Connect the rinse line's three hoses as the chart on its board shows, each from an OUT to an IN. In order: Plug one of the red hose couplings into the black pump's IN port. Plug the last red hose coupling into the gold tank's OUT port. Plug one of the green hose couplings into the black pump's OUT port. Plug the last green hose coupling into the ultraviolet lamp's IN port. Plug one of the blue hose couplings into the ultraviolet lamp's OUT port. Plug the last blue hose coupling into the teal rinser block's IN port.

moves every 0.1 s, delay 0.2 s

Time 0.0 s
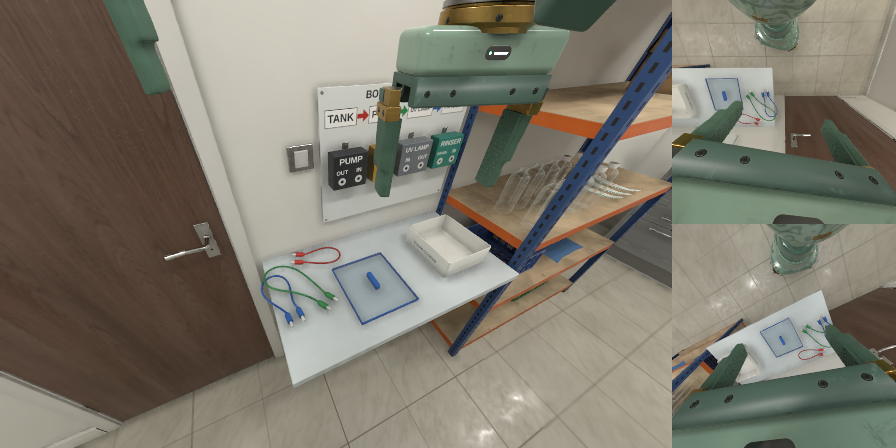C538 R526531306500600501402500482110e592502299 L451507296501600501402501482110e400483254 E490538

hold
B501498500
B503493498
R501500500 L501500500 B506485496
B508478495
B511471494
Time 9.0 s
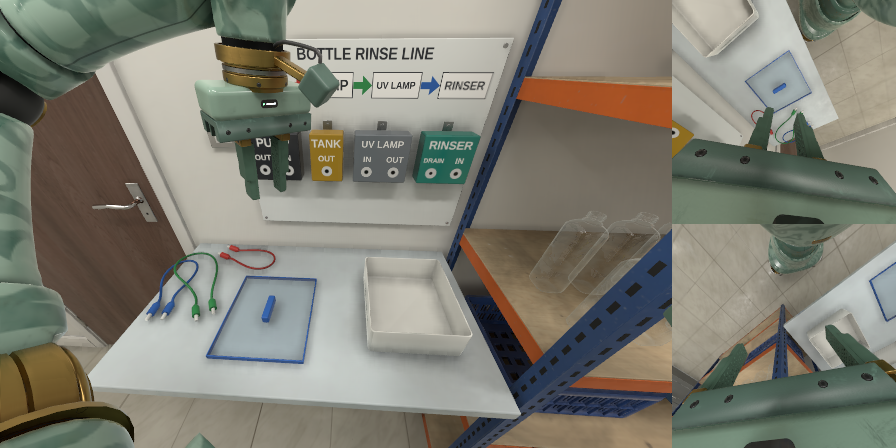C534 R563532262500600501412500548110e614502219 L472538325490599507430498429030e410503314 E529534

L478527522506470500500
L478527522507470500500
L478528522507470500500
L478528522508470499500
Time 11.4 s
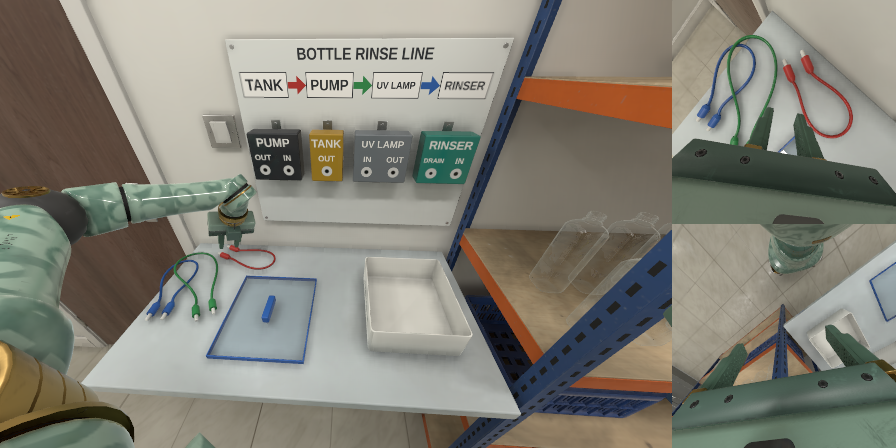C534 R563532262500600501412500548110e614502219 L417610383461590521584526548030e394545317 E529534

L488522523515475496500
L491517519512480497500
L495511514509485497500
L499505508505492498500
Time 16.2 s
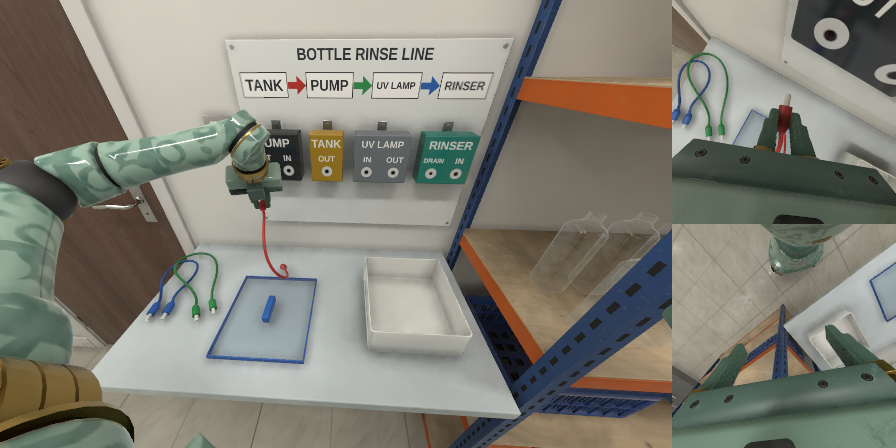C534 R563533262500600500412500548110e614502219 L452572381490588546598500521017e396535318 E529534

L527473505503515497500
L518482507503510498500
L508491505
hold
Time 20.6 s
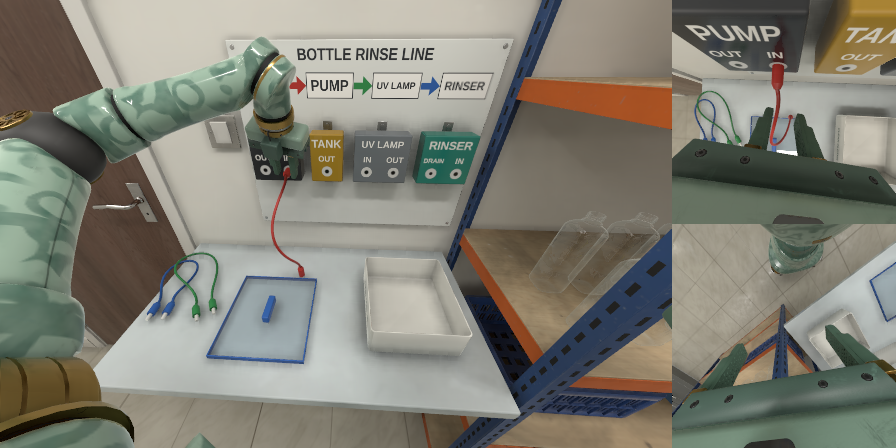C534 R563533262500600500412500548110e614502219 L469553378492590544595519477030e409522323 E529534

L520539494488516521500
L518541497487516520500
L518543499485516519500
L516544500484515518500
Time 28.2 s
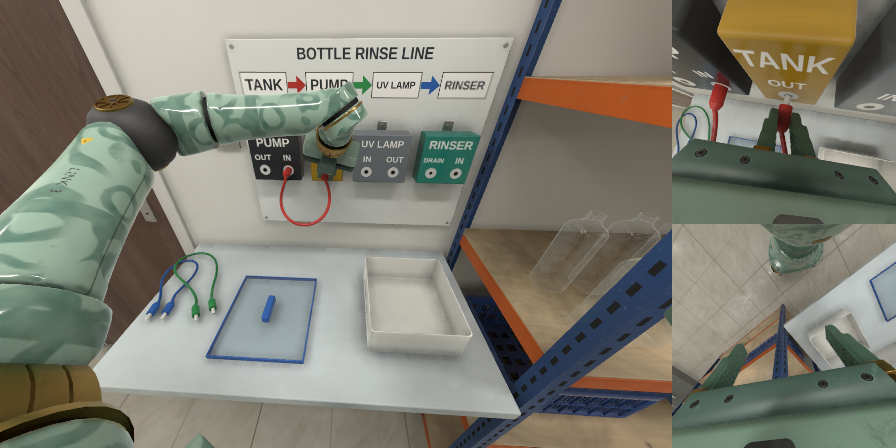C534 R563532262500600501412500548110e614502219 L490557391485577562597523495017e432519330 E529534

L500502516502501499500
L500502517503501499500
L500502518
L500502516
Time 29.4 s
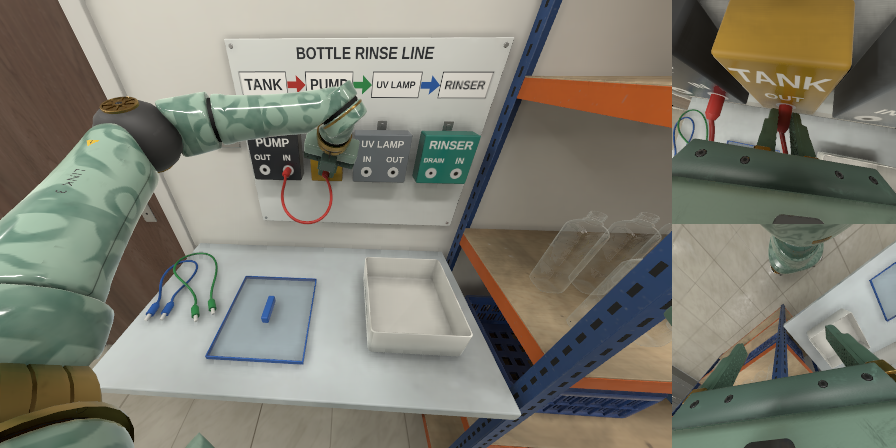C534 R563532262500600500412500548110e614502219 L490557393485576563597523495017e433520330 E529534

L500500498499500500513
hold
L499500498
hold
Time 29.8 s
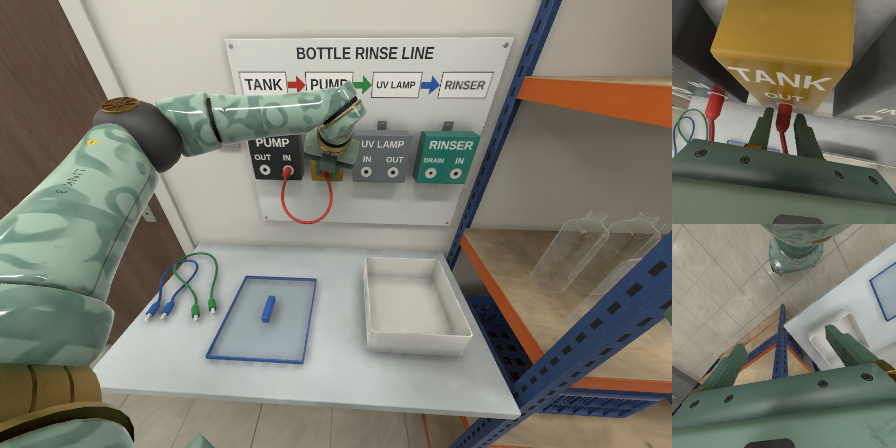C534 R563532262500600500412500548110e614502219 L491557393485577562597523495030e433520331 E529534

L500498497
L500495493
L500490485499501501500
L498484477498504503500
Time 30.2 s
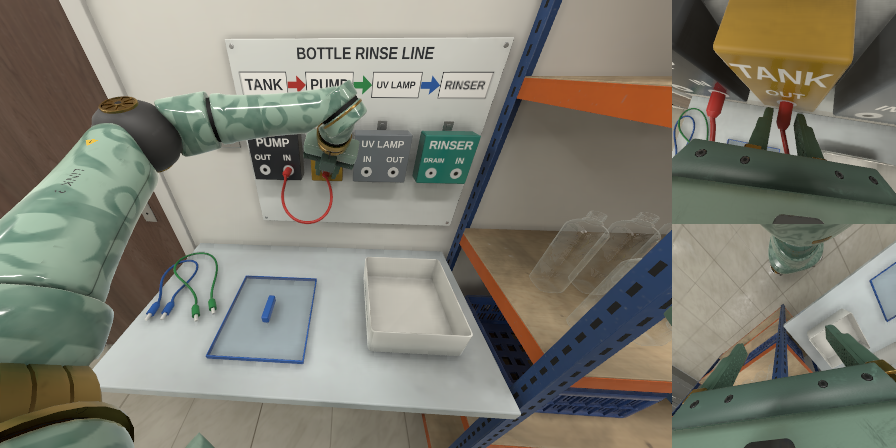C534 R563532262500600500412500548110e614502219 L491557392485577562597523495030e432520330 E529534

L492480472494509505500
L482478470490515508500
L471482471486520510500
L462492474484524511500
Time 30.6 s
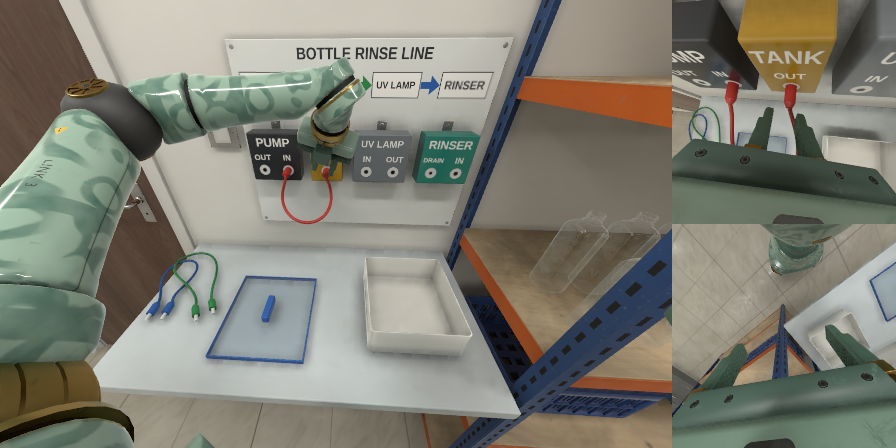C534 R563532262500600500412500548110e614502219 L488550382487580559595527484030e429515328 E529534

L456503478484526511500
L454513482484527509500
L454521486484527508500
L453526488485528507500
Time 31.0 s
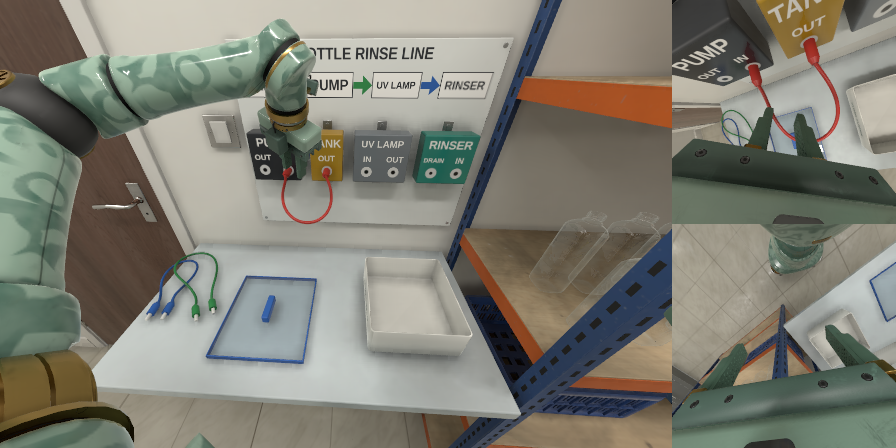C534 R563532262500600500412500548110e614502219 L472548372493589544577533446030e413513322 E529534

L454529490486528505500
L456532490486529504500
L458534491487529503500
L459536492488529502500
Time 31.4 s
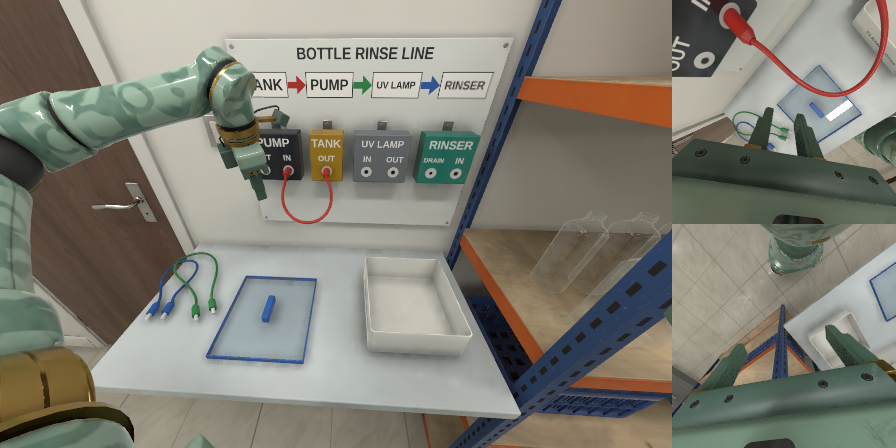C534 R563532262500600500412500548110e614502219 L454559367498596528548525416030e396522315 E529534

L461537493489530500500
L463538493490530499500
L465540493491530498500
L466541493491531497500
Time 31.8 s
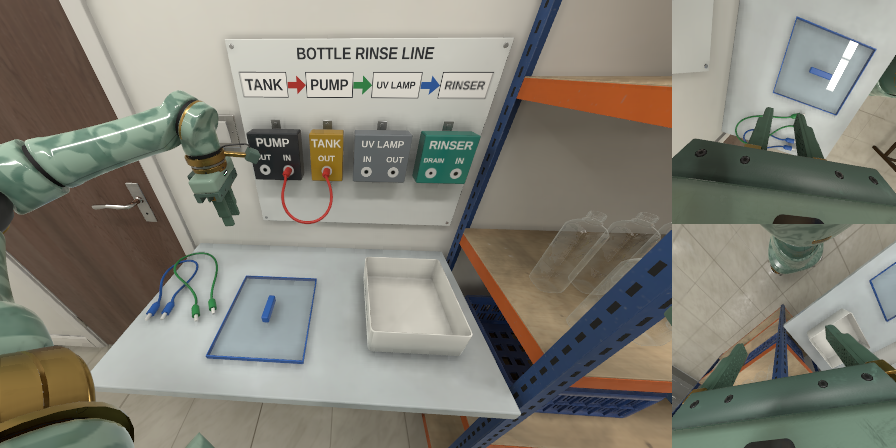C534 R563532262500600501412500548110e614502219 L435577363506600508500508400030e385534307 E529534

L468543492492531495500
L471543491492530494500
L473545490493531493500
L477546489493531492500
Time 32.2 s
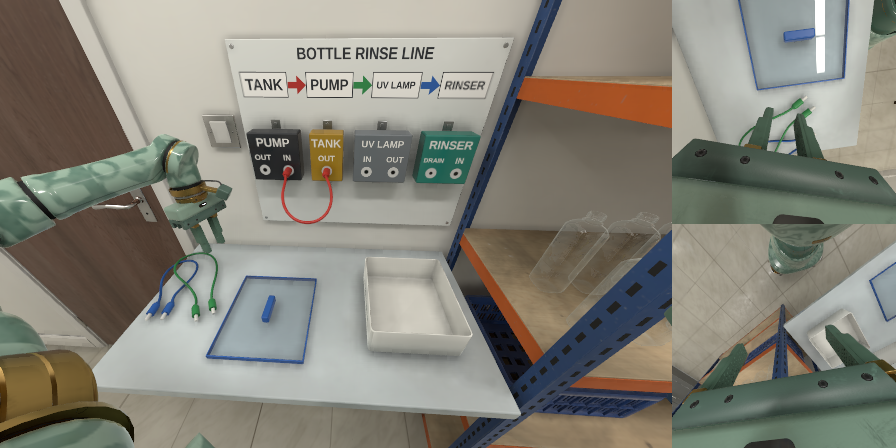C534 R563532262500600501412500548110e614502219 L420595360511599491456497410030e381542302 E529534

L482544488494528491500
L488539488495524491500
L492530490496518493500
L496517493498510496500
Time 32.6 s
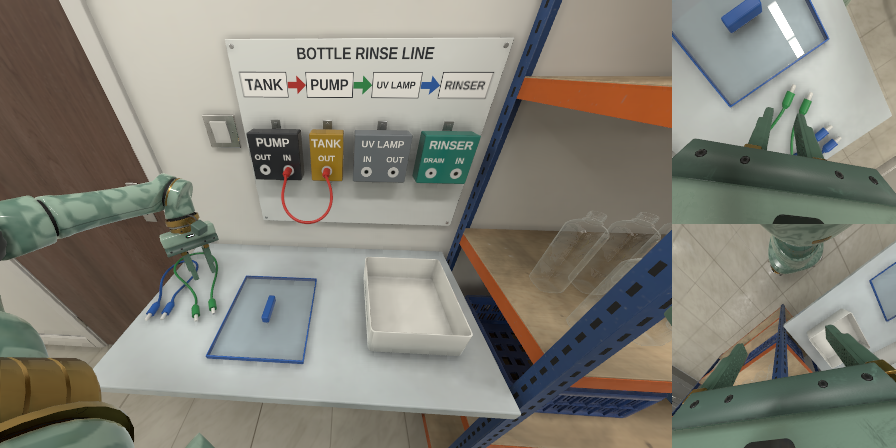C534 R563532262500600501412500548110e614502219 L412613356516596476424496435030e381545302 E529534

L499507497499505498500
L500502499
hold
hold
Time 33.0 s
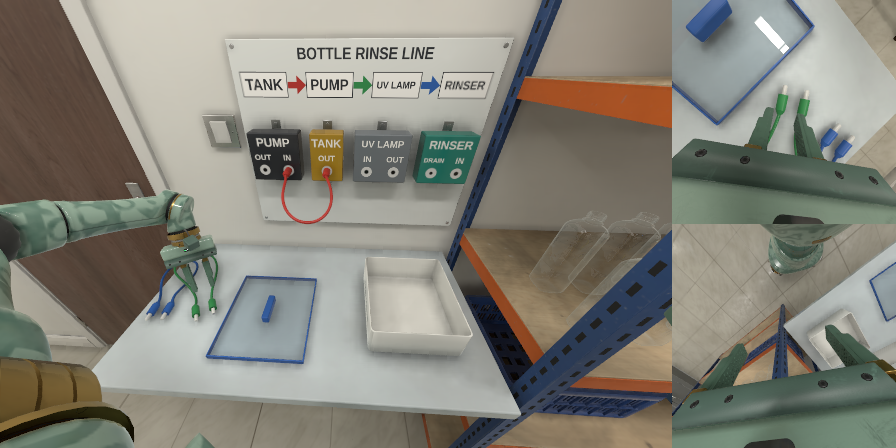C534 R563532262500600501412500548110e614502219 L409622353517593469413500450030e382545305 E529534

hold
hold
hold
hold
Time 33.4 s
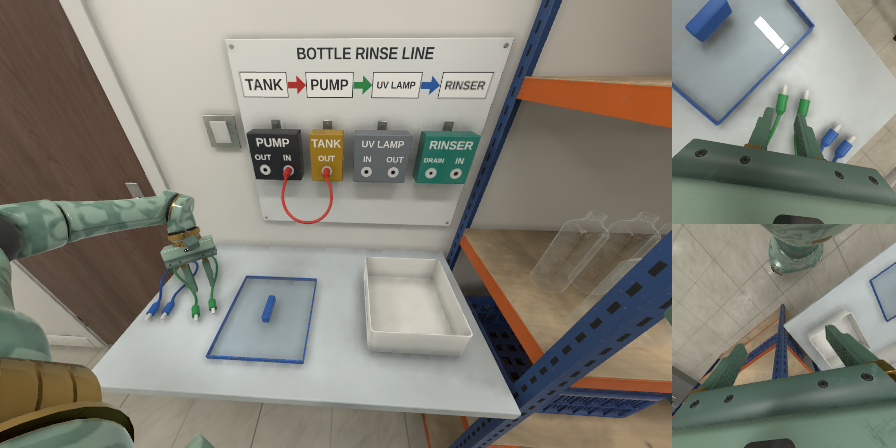C534 R563532262500600500412500548110e614502219 L409622353517593469413499450030e383545305 E529534

L500499499
hold
hold
hold
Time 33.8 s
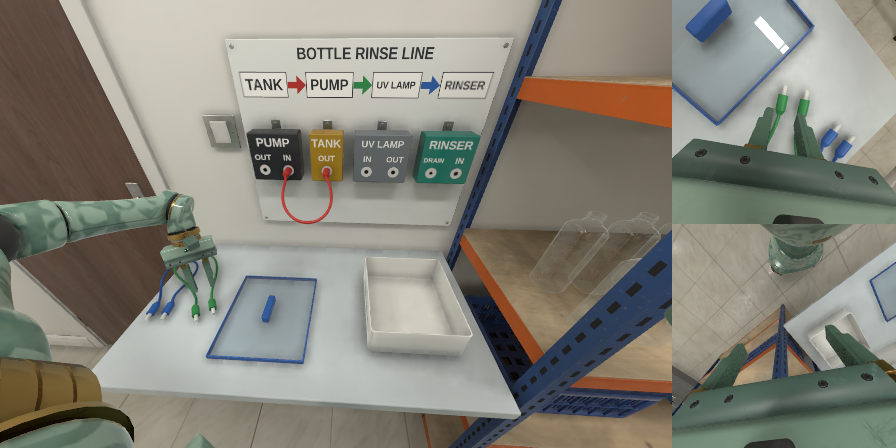C534 R563532262500600500412500548110e614502219 L409622352517593469413499450030e382545305 E529534

L502507498
L505515497
L506521495500499499500
L506523494
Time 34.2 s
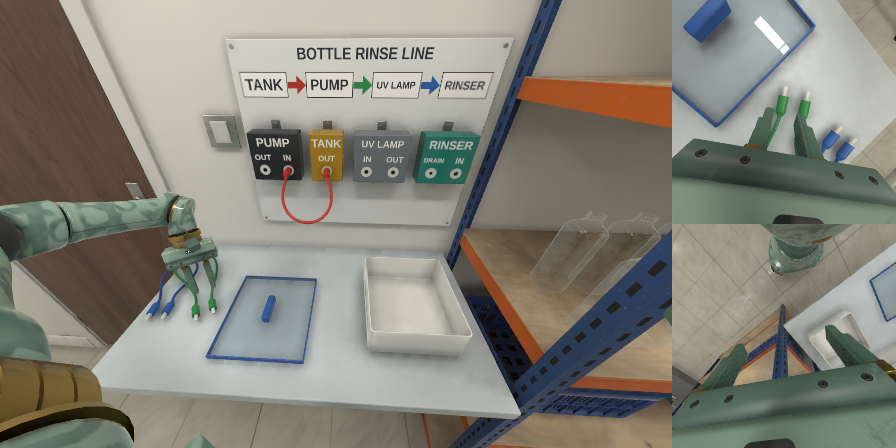C534 R563532262500600500412500548110e614502219 L410623352517593469413500450030e383545305 E529534

L504521494e502507500
L503516494
L502509496
hold
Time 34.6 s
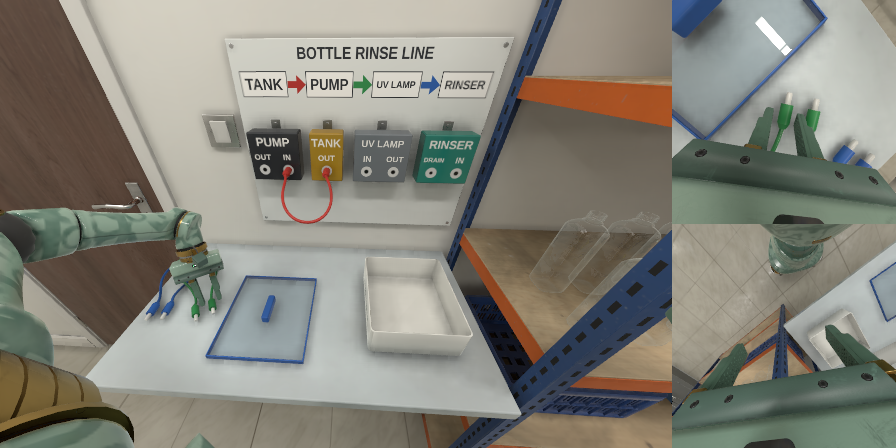C534 R563532262500600501412500548110e614502219 L412632350518593469414500449030e384546307 E529534

hold
L500500500500500500470
hold
hold
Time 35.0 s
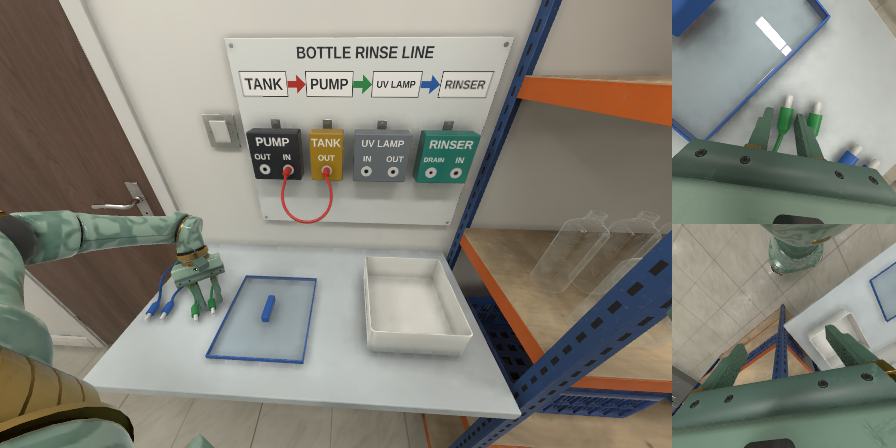C534 R563532262500600501412500548110e614502219 L413635349518593469414500449028e384547307 E529534

L499500499
hold
hold
hold
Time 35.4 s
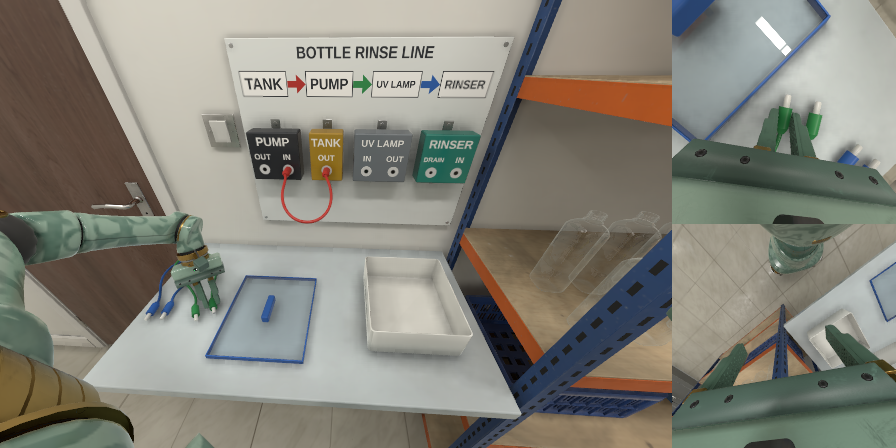C534 R563532262500600500412500548110e614502219 L413635349518593469414500449017e384547307 E529534

hold
L500495500
L500488500
L500477500501496501500
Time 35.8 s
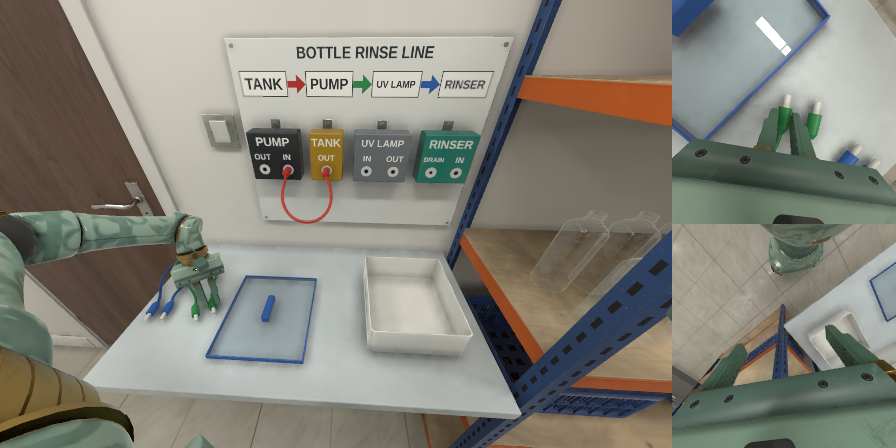C534 R563532262500600500412500548110e614502219 L412635349518593469414500449017e384547307 E529534

L501469500501491503500
L503464501501484505500
L504461502501478507500
L507461502501474506500
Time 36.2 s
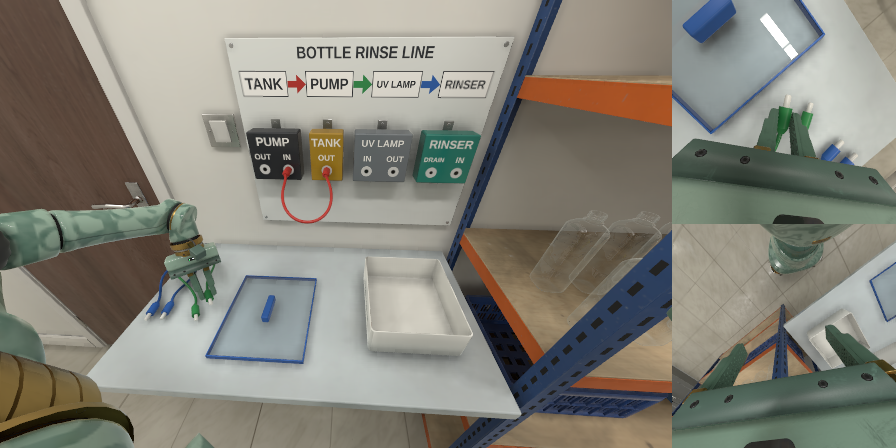C534 R563532262500600500412500548110e614502219 L413626349518594471417499444017e381546302 E529534

L511461502501472505500
L514462503501471504500
L517463503501471504500
L518464504501471503500
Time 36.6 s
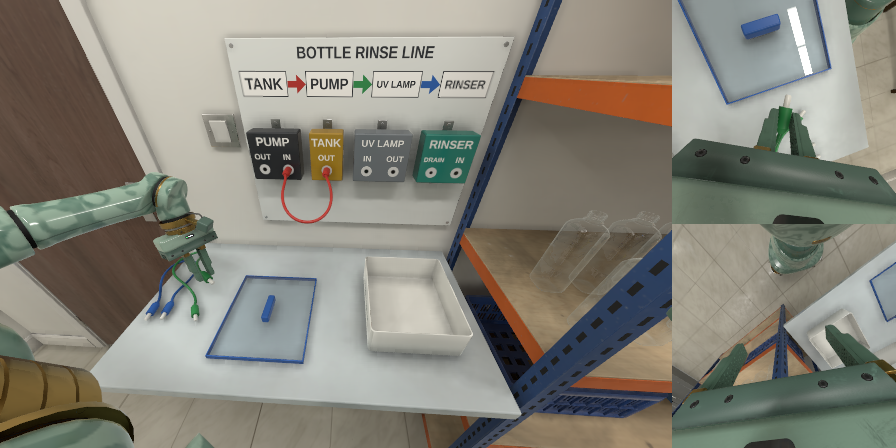C534 R563532262500600500412500548110e614502219 L416609350519596481444494417017e377547296 E529534

L520464505501471502500
L521465506501470501500
L522466506501469501500
L522467508501469502500
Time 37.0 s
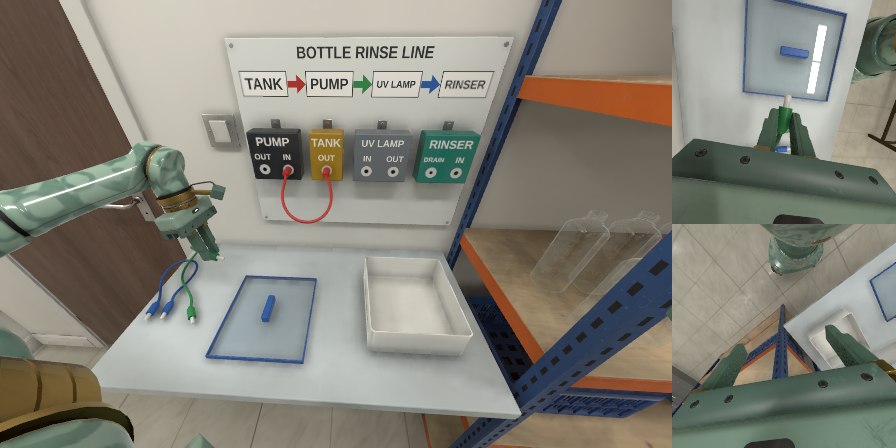C534 R563532262500600500412500548110e614502219 L425591353521597493491495401017e376546295 E529534

L523467510502469502500
L523469511503469502500
L522470513503468503500
L522471516504468502500
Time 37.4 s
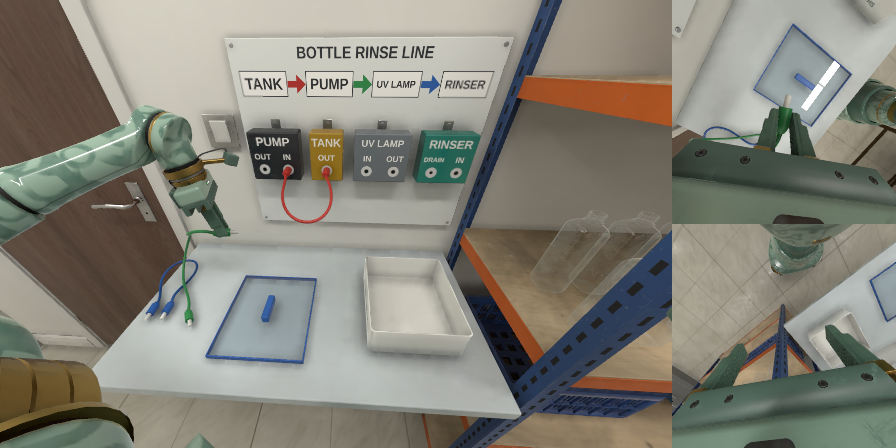C534 R563532262500600500412500548110e614502219 L434576357520598505537497407017e379543300 E529534

L522472519505468501500e520480520
L520475523506468501500
L516478527506468500500
L512484532507468498500
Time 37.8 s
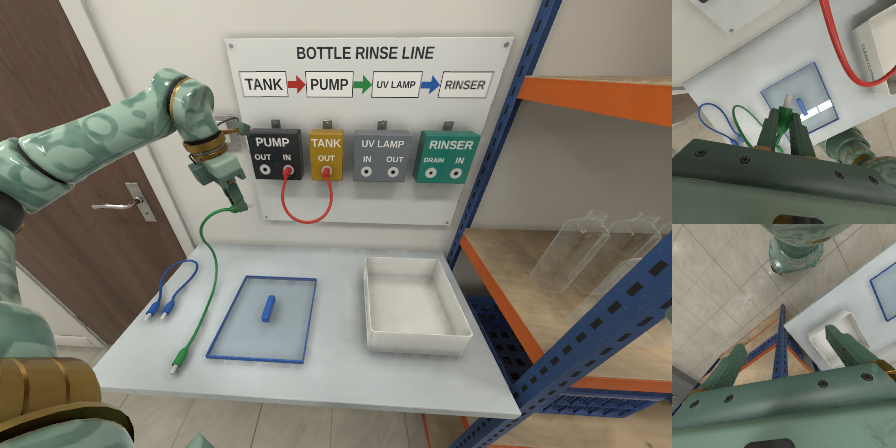C534 R563532262500600500412500548110e614502219 L444564365511598519576504435017e386536308 E529534

L508488535508469497500
L503492532507473496500
L499496526506479496500
L498499516504487498500
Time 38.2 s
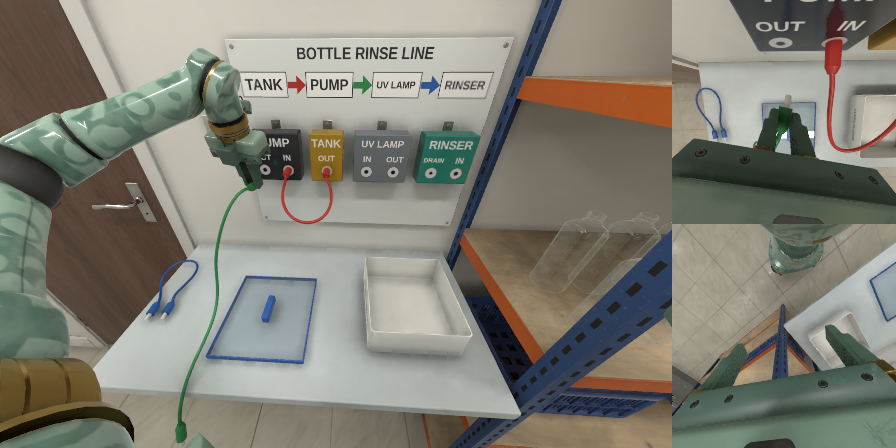C534 R563532262500600500412500548110e614502219 L449558377503595530596505472017e395530316 E529534

L499500507502494499500
hold
hold
hold
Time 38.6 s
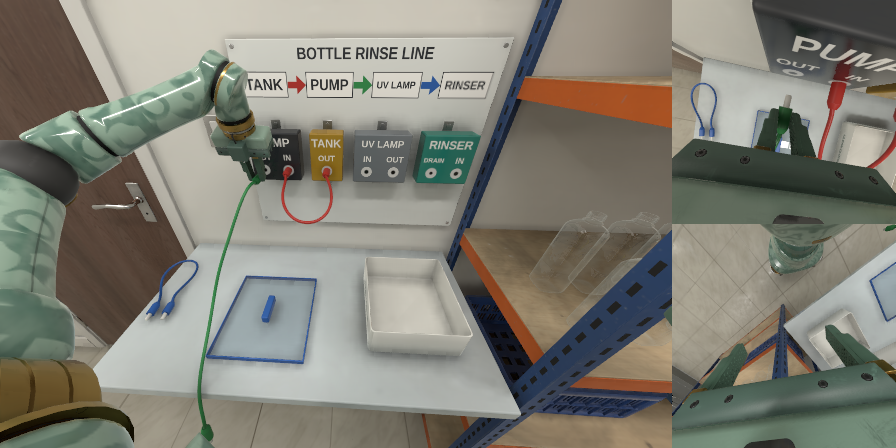C534 R563532262500600500412500548110e614502219 L448557385500594535600502494017e399530319 E529534

hold
hold
hold
hold
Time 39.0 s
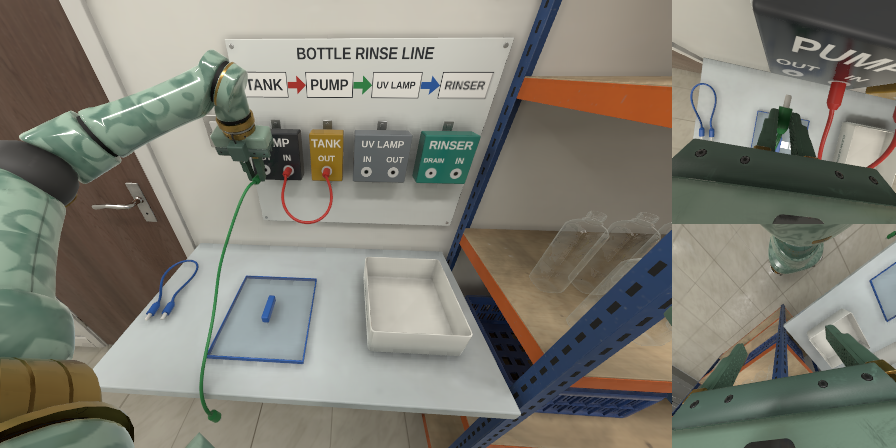C534 R563532262500600500412500548110e614502219 L448557385500593536600502494017e399530319 E529534

hold
hold
hold
hold
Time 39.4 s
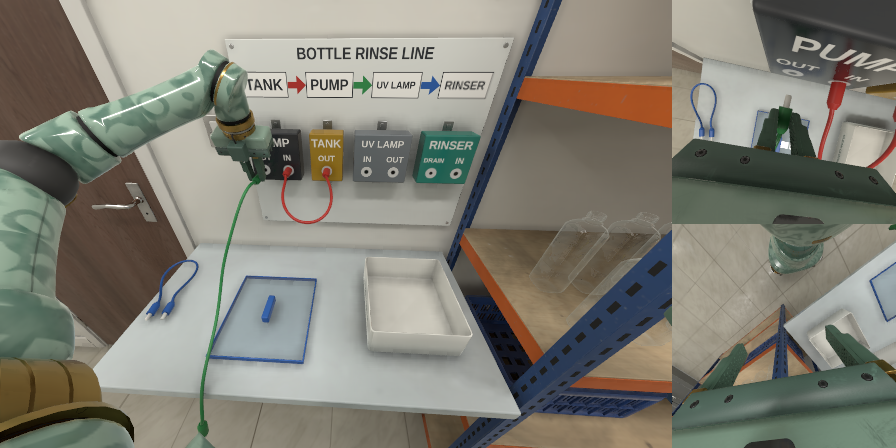C534 R563532262500600500412500548110e614502219 L448557385500593535600502494017e399530319 E529534

L500500507
L500500514
L500500516501500500500
L501499515
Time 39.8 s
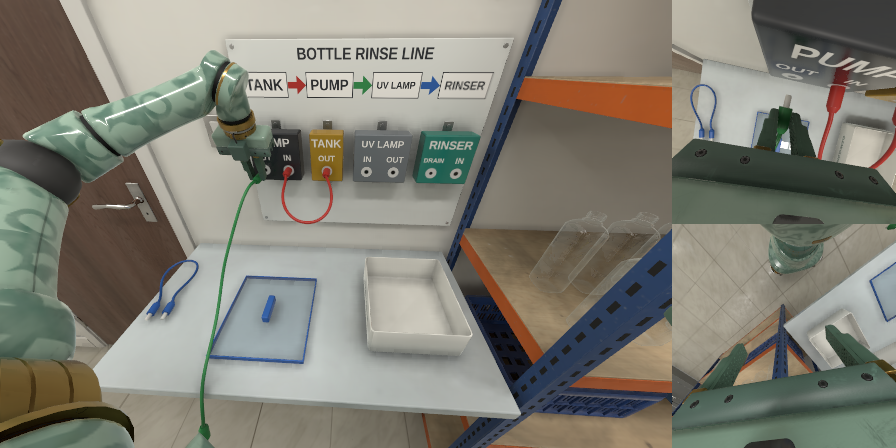C534 R563532262500600501412500548110e614502219 L448558387500594535600502494017e399530319 E529534

L501499513
L500499511
L500500512
L501501514501500500500
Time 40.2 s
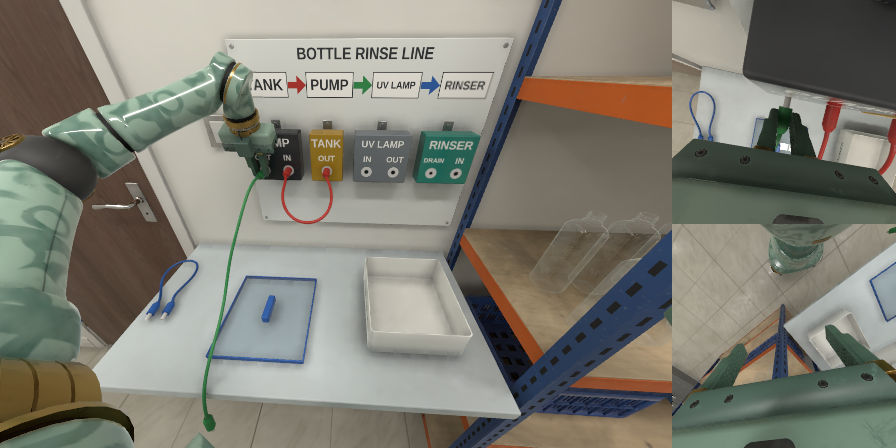C534 R563532262500600501412500548110e614502219 L449557393500593536600502494017e403529322 E529534

L501501514502500500500
L501502517504500500500
L501502517
L500502515
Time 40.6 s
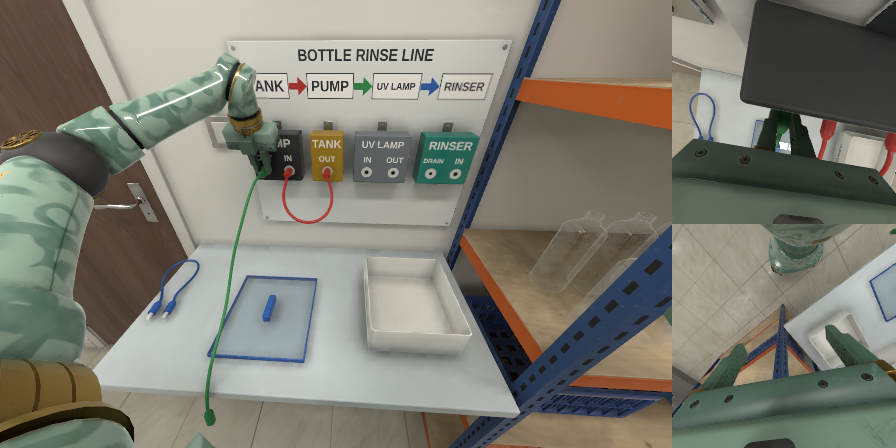C534 R563532262500600501412500548110e614502220 L449557397500594535600502494017e407528325 E529534

L500502514
L500502512
L499501506503501500500
L499501499502501500500
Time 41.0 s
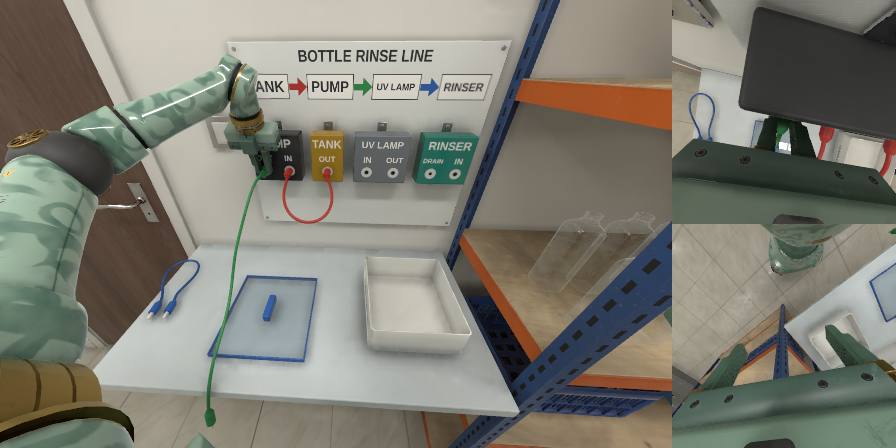C534 R563532262500600501412500548110e614502220 L449558398500594535600502495017e408528326 E529534

L500500498
L500500498
hold
hold
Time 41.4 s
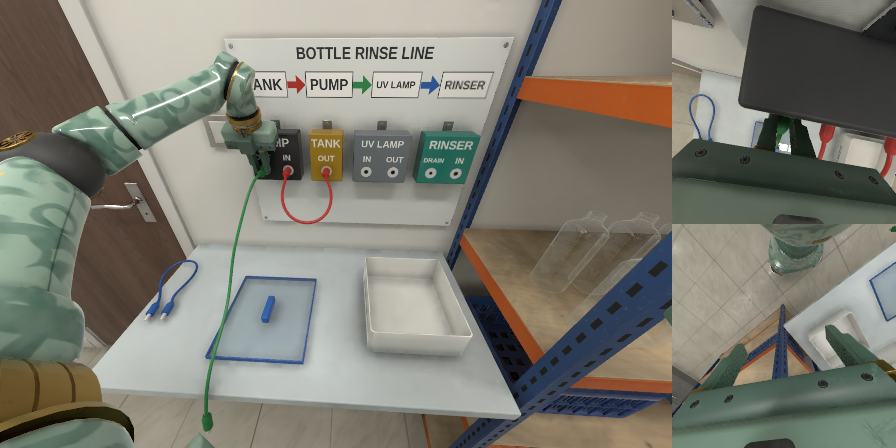C534 R563532262500600500412500548110e614502219 L449557396500593536600502495017e406528323 E529534

hold
hold
hold
hold
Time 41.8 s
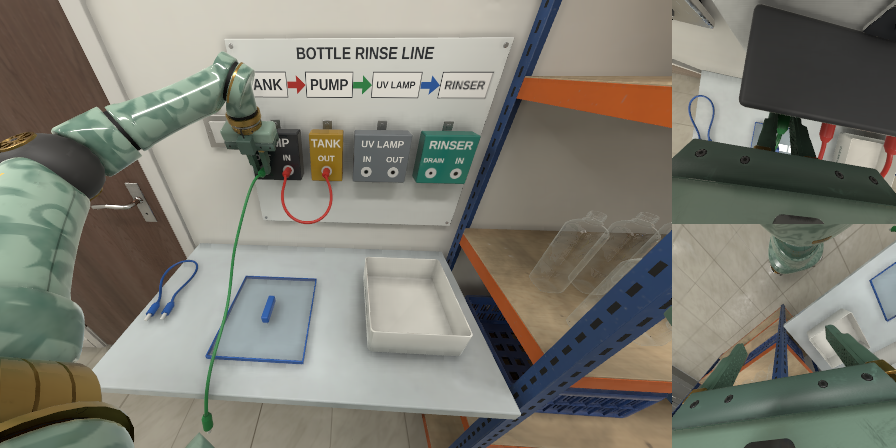C534 R563532262500600500412500548110e614502219 L449557396500593536600502495017e405529323 E529534

L500500498500500500513
hold
hold
hold
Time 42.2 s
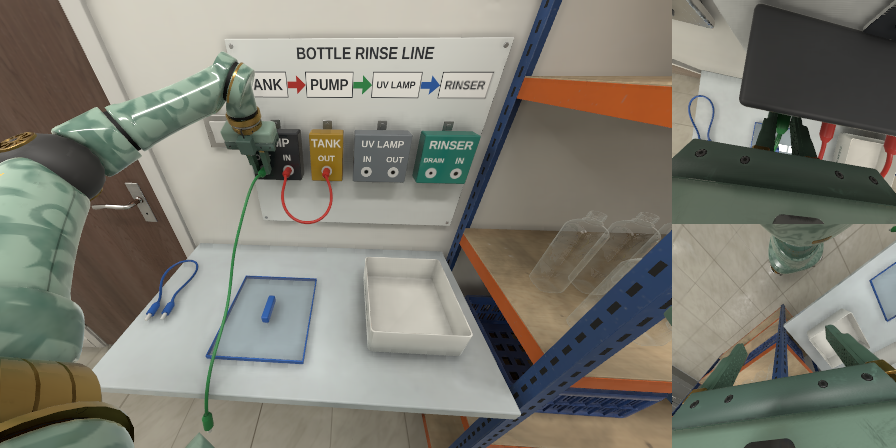C534 R563532262500600500412500548110e614502219 L449557396500593536600502495030e405529323 E529534

L500500499
L500497496
L499492491500500500530
L499487483
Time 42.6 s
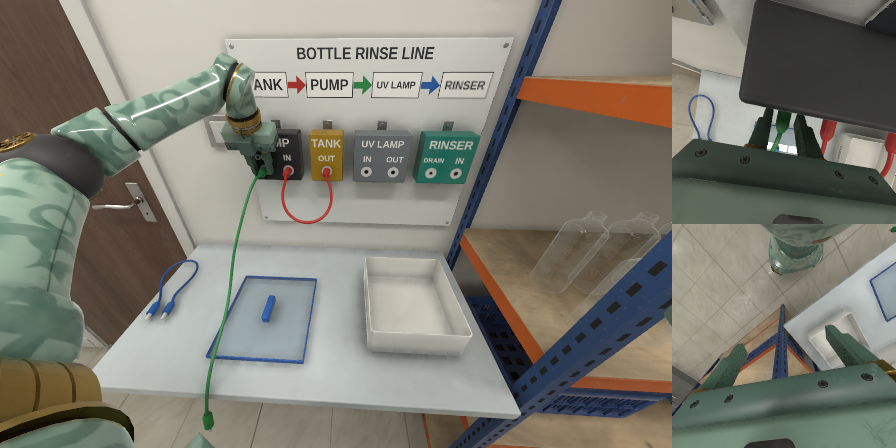C534 R563532262500600500412500548110e614502219 L449558395500593536600502494030e405529323 E529534

L498484475
L497487466
L497492460
L497495457
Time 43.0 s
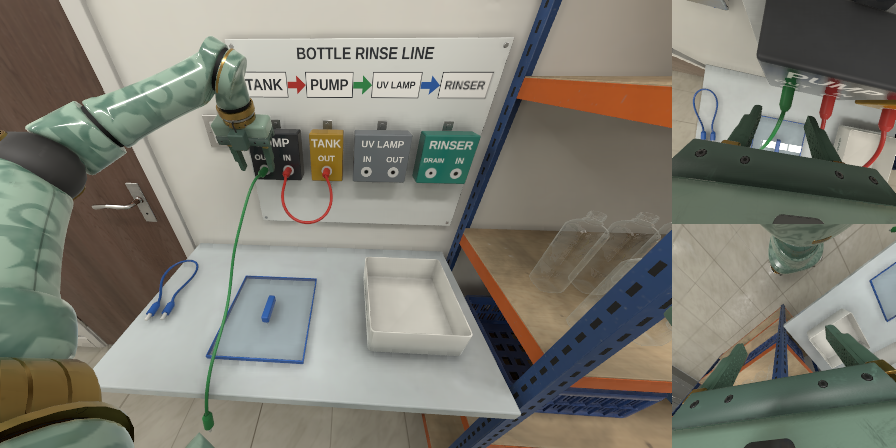C534 R563532262500600500412500548110e614502219 L448552387500593537600502494060e402527320 E529534

L497497457499500501500
L498498466
L498499478
L499500489
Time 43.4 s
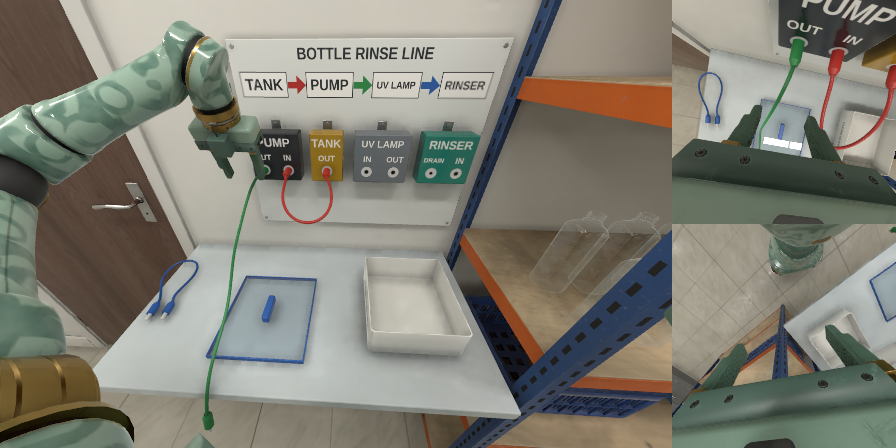C534 R563532262500600500412500548110e614502219 L447550369500593537600503494060e393529314 E529534

L500500495
hold
hold
hold
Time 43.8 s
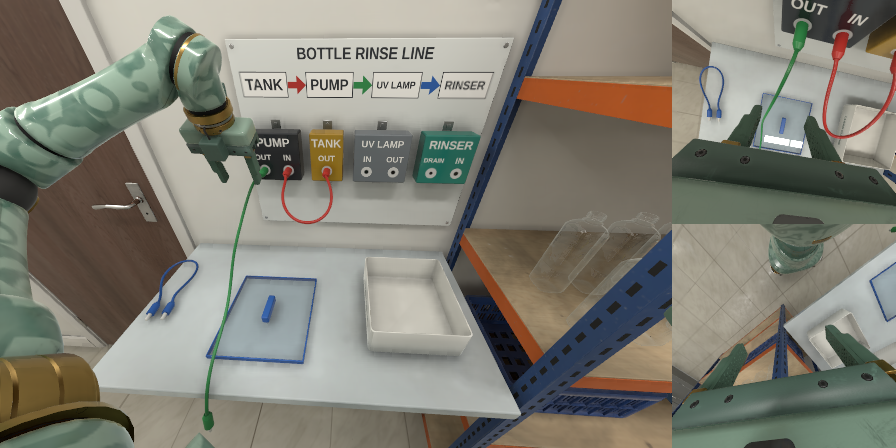C534 R563532262500600500412500548110e614502219 L447550365499593536600503494060e391530312 E529534

hold
B495503500
B489506500
L497499498 B482510500
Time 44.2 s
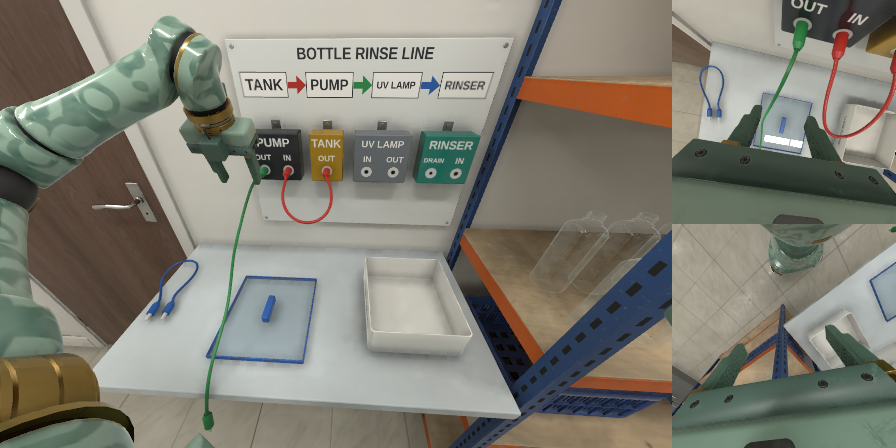C534 R563532262500600500412500548110e614502219 L447550365499593536600503494060e391529312 E529534

B475514500
B469517500
B465519500
B461522500
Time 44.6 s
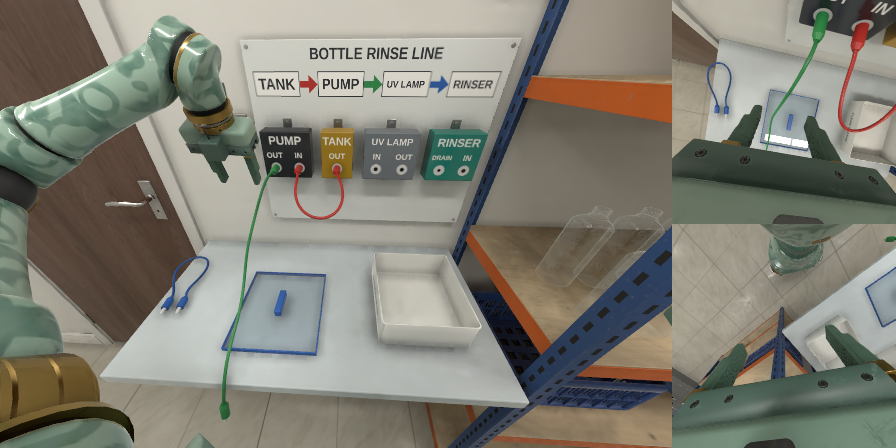C534 R563532262500600500412500548110e615502220 L447550365499593536600503494060e392529313 E529534

B457524500
B456525500
B454526500
B455525500
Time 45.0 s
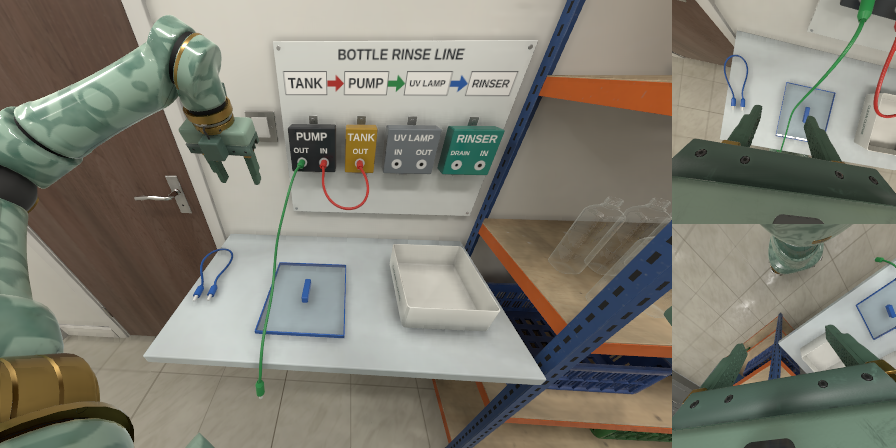C534 R563532262500600500412500548110e616502220 L447550365499593536600503494060e393530314 E529534

B456524500
B458523500
B462521500
B466519500
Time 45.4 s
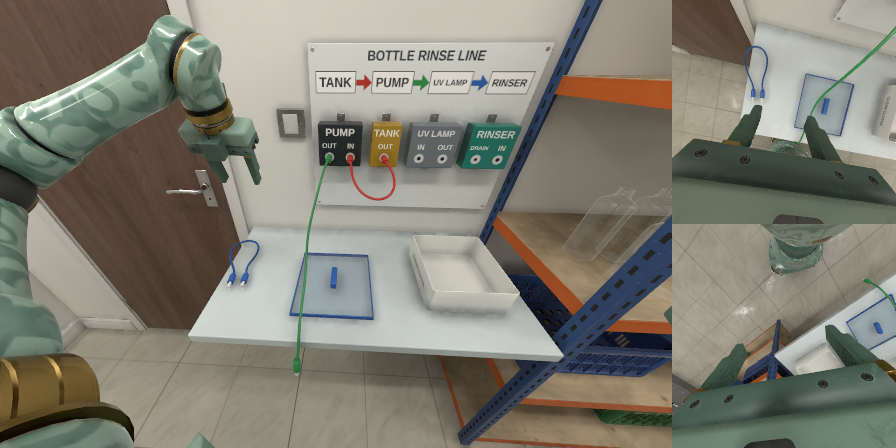C534 R563532262500600501412500548110e616502220 L447550365499593536600503494060e393530314 E529534

B471516500
B477513500
B484509500
B490506500
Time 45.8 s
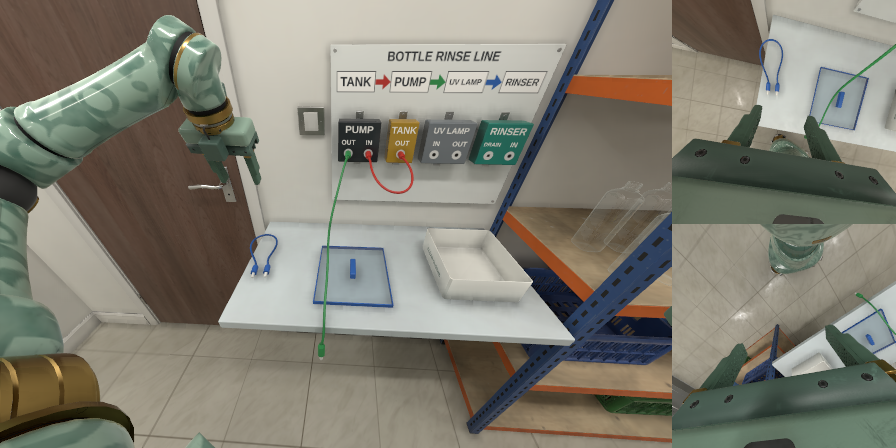C534 R563532262500600501412500548110e616502220 L447550365500593536600503494060e393530313 E529534

hold
hold
hold
hold
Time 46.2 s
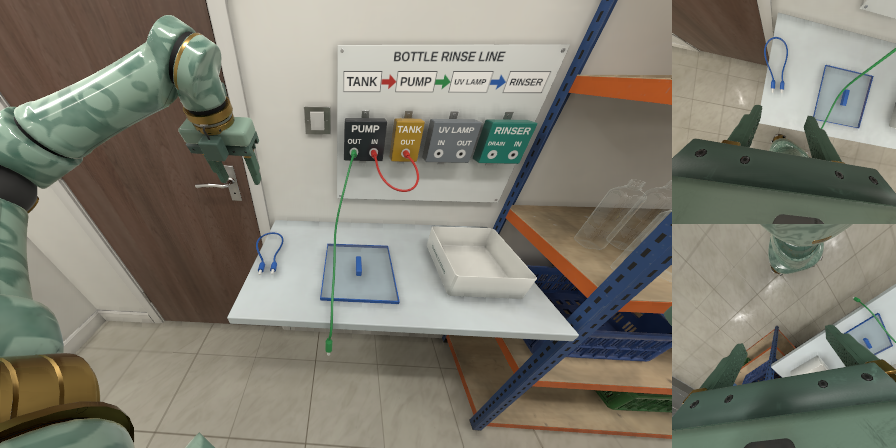C534 R563532262500600501412500548110e614502219 L447550365500593536600503494060e391530312 E529534

hold
hold
hold
L503503504500504502470
